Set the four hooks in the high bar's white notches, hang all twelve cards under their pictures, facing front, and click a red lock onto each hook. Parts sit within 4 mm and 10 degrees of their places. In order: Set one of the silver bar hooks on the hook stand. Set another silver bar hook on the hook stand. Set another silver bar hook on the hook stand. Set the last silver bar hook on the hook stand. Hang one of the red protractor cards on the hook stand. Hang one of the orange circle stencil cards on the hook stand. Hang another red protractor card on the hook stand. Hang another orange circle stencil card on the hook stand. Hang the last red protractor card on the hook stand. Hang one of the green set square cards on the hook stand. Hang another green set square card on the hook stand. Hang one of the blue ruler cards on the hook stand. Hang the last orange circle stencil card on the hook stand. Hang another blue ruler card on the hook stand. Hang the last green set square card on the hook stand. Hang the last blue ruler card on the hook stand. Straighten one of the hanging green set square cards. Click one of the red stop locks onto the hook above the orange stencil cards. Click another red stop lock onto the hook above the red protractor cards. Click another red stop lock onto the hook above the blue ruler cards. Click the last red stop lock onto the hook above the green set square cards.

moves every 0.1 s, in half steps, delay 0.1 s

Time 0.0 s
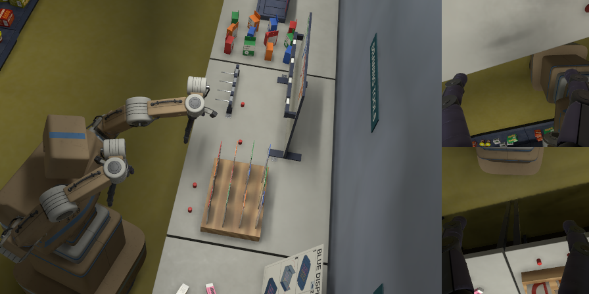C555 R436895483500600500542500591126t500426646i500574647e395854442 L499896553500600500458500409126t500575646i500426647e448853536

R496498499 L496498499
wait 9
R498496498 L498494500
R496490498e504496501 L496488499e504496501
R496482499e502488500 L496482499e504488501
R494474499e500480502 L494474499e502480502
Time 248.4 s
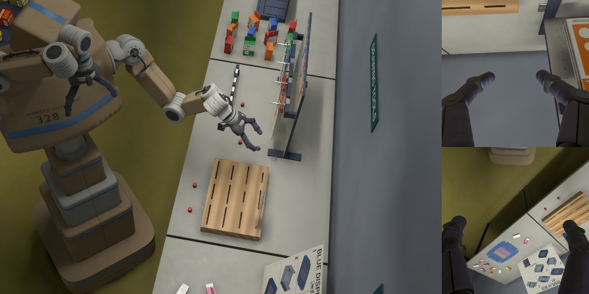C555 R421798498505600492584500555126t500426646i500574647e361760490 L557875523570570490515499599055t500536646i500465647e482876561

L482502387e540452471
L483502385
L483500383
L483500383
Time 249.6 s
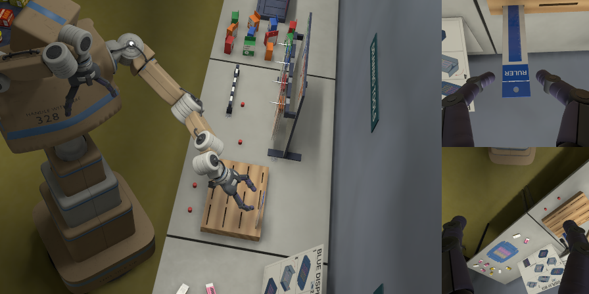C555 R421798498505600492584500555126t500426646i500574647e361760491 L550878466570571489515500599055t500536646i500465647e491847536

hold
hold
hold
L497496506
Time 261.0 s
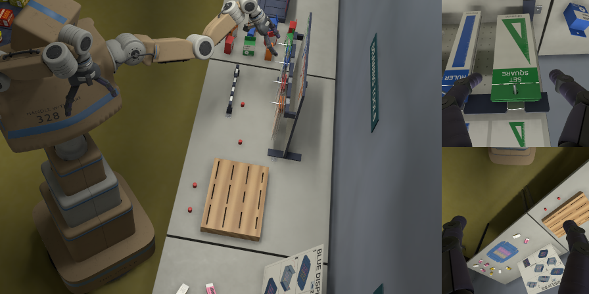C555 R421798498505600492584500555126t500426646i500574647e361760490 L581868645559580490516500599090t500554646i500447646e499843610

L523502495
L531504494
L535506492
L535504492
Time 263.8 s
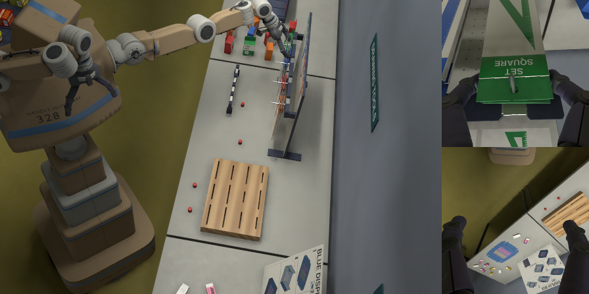C555 R421798498505600492584500555126t500426646i500574647e361760490 L594871643559580490516500599077t500549646i500455647e500826616

L486496500
L486496498
L486498498
hold
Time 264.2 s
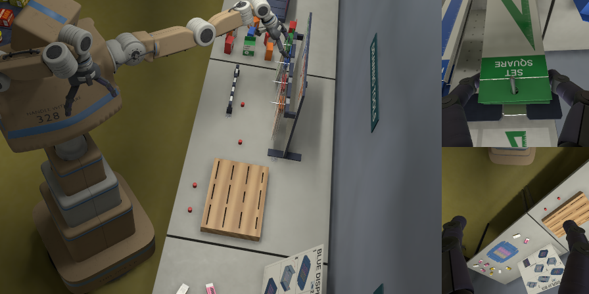C555 R421798498505600492584500555126t500426646i500574647e361760490 L593871643559580490516500599077t500549646i500455647e500829615

hold
hold
hold
hold
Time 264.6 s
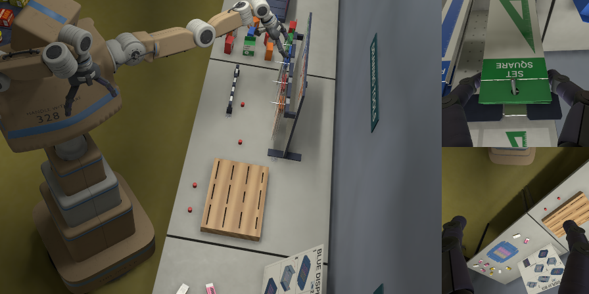C555 R421798498505600492584500555126t500426646i500574647e361760490 L593871643559580490516500599077t500549646i500455647e500831615

L493496495
L491496495
hold
hold
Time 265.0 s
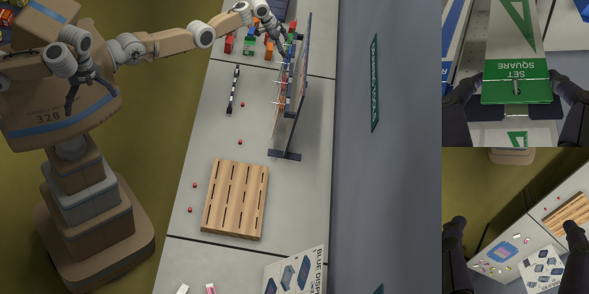C555 R421798498505600492584500555126t500426646i500574647e361760490 L593871642559580490516500599077t500549646i500455647e500832615

hold
Lt500495500i500508500
Lt500499500i500501500
Lt500502500i500498500
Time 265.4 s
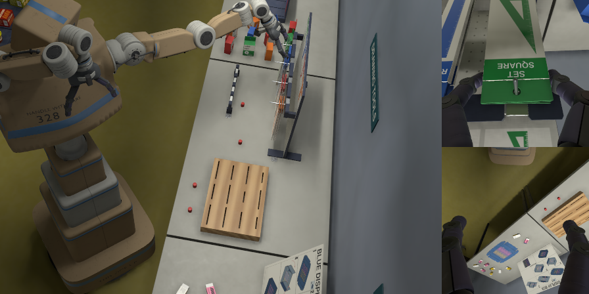C555 R421798498505600492584500555126t500426646i500574647e361760490 L592871642559580490516500599078t500549646i500455647e500832614

Lt500504500i500496500
Lt500506500i500492500
hold
Lt500502500i500495500
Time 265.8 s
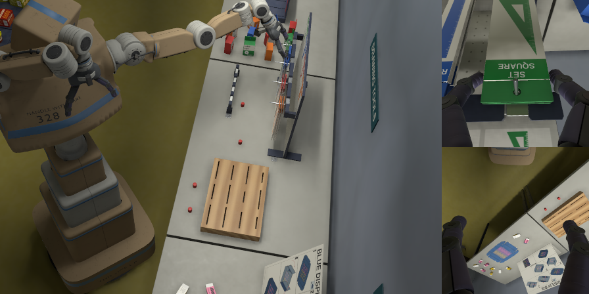C555 R421798498505600492584500555126t500426646i500574647e361760490 L592871642559580490516500599088t500554646i500449647e500832614

Lt500499500
hold
hold
L488496498
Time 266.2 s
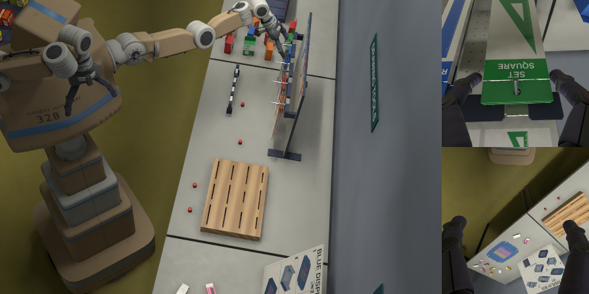C555 R421798498505600492584500555126t500426646i500574647e361760490 L592871642559580490516500599091t500554646i500446647e500832614

L474496501
L451496504
L424496510
L411496505
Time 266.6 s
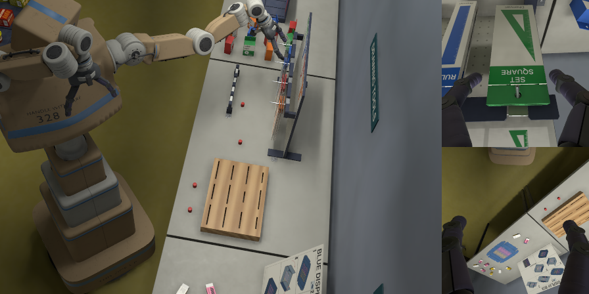C555 R421798498505600492584500555126t500426646i500574647e361760490 L586871643560580491516500599091t500554646i500446647e499839612

L414498479
L431498445
L455498409
L475498400
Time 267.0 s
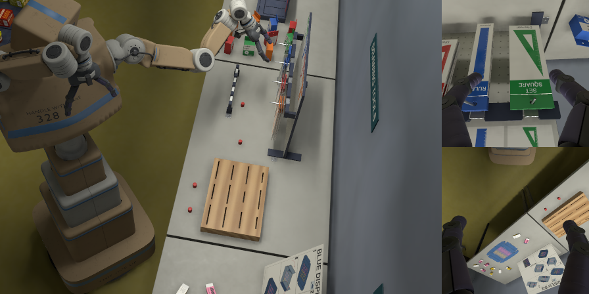C555 R421798498505600492584500555126t500426646i500574647e361760490 L571871636560579491515500599091t500554646i500446647e500851599

L483496413
L488496440
L492494471
hold
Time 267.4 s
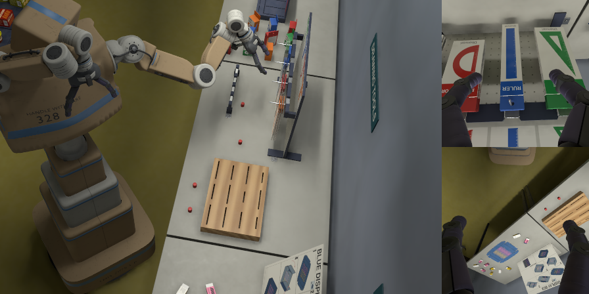C555 R421798497505600492584500555126t500426646i500574647e361760490 L568871621560580491515500599091t500554646i500446647e502855582

hold
hold
hold
hold
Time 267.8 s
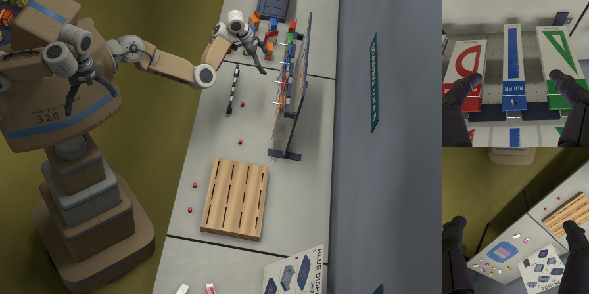C555 R421798498505600492584500555126t500426646i500574647e361760490 L568871620559580490516500599091t500554646i500446647e502855581

L498496502
L500496502
hold
hold
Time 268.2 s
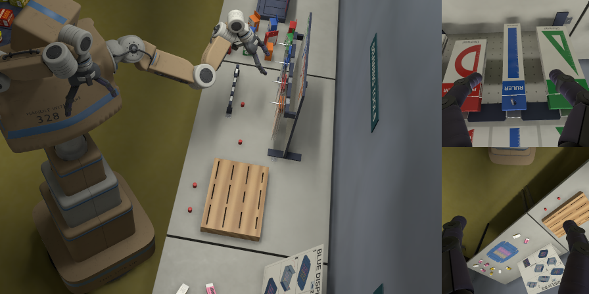C555 R421798498505600492584500555126t500426646i500574647e361760490 L569871621559580490516500599091t500554646i500446647e502854582

hold
L496494501
R494490501e506494501 L496486501e497494506
R494476501e506482501 L496474501e495482505
R496462501e506468501 L496462499e496470503
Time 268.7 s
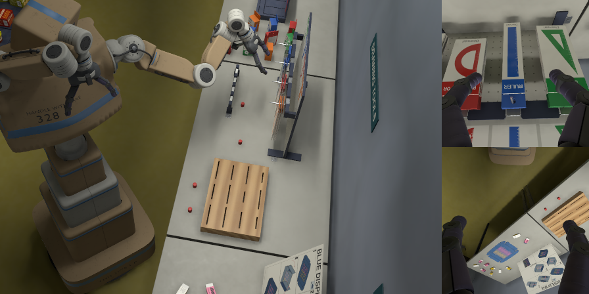C555 R421797498505600492584500555126t500426646i500574647e361759490 L569870621559580490516500599091t500554646i500446647e502854582

R496454499e506462501 L496452499e496462503
R496444499e508460501 L496440499e499456506
R496444501e508462499 L496442501e499456506
R496452501e508462501 L496450501e497460506
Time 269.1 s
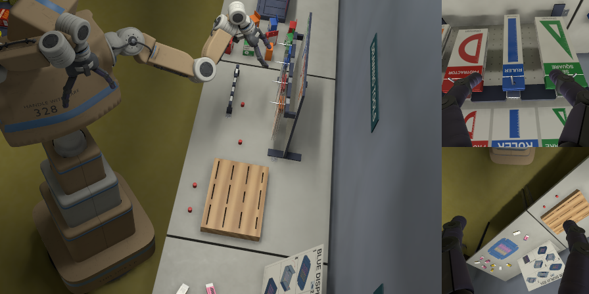C555 R421787498505600492584500555126t500426646i500574647e361751490 L569860621559580490516500599091t500554646i500446647e502846582

R496456501e506460501 L496452501e497460506
R494456501e506460501 L496454499e498462504
R494454501e506460501 L496452499e498460504
R494454499e506460501 L496452499e497458506
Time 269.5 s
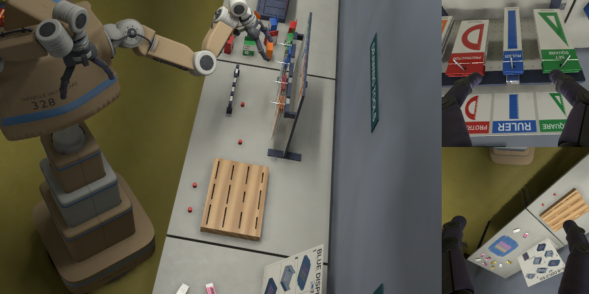C555 R421777498505600492584500555126t500426646i500574647e361743490 L569851621559580490516500599091t500554646i500446647e501837582

R496456499e506460501 L496454499e497460506
R496454501e506460501 L496452501e497460506
R496454501e506458503 L496452501e497458506
R494456501e506460501 L496452501e497460506
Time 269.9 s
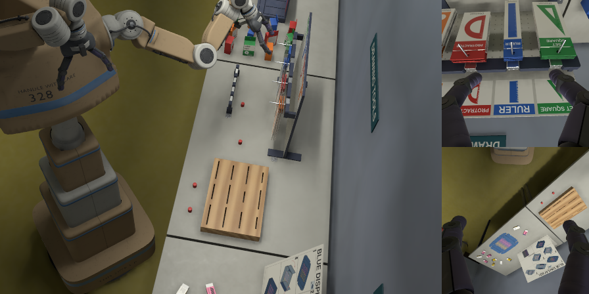C555 R421768498505600492584500555126t500426646i500574647e361733490 L569841621559580490516500599091t500554646i500446647e501828582

R494456501e506460501 L496452499e498458504
R494456501e506460501 L496454499e498460504
R496462499e506460503 L496460499e496464503
R496470499e506462503 L496468501e493470505
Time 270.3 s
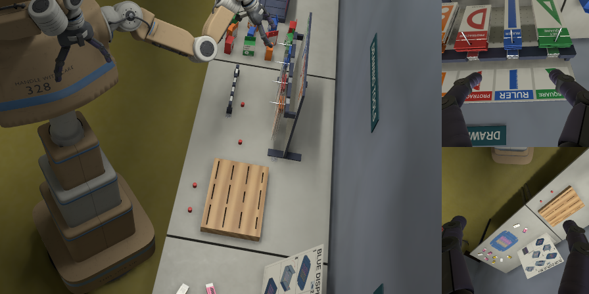C555 R421759498505600492584500555126t500426646i500574647e361724490 L569833621559580490516500599091t500554646i500446647e501820582

R494484501e506480503 L496482501
hold
hold
hold
